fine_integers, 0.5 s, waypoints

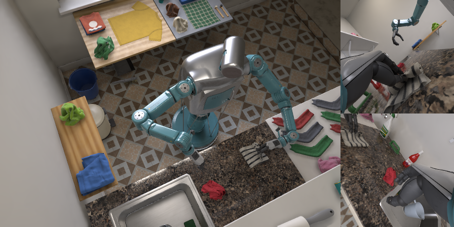R 455 -337 1103, 0 0 -100, 93 38 0, 51, tips 15 14 124, 21 80 126, 4 80 125. L 533 95 954, 0 -66 -75, 0 75 -66, 0, tips 15 -36 124, 22 -49 125, 4 -48 125. Base. Camera 683 -643 2539, -35 19 -92, 41 91 3
45482,-33713,110301,-17543,-26058,35,5147,1515,1359,12417,2068,7995,12563,409,8018,12513,53295,9495,95427,55,29338,-11160,0,1527,-3605,12427,2166,-4903,12527,414,-4786,12544,0,0,0

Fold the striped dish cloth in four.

45486,-33725,110285,-17543,-26059,35,5168,1527,1334,12417,2064,8015,12564,412,8024,12509,53266,11162,94128,23,28999,-12052,0,2212,-8338,9445,1639,-1655,10410,549,-3113,11477,4,-14,-2
